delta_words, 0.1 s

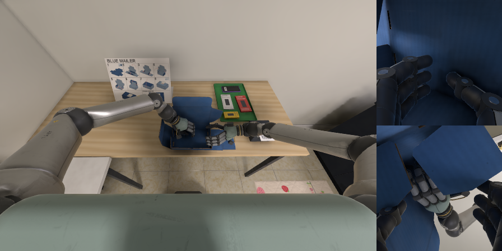R 113 605 355, -97 25 3, -10 -27 -96, 92, tips 0 -55 145, 23 55 147, 0 55 147, -23 55 147. L 6 669 394, 50 87 0, -87 50 4, 19, tips 0 19 145, 23 -18 146, 0 -18 147, -23 -18 147. Base. Head 0 56. Camera 697, 0 83 56, 100 0 0

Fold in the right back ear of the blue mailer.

R right 2 down 9 near 2 ccw 1 open 7t500492499i500500501m500500500r500500500 L left 1 down 5 near 1 tipaway 0 open 11t500511503m500500499r500501499 B500500500
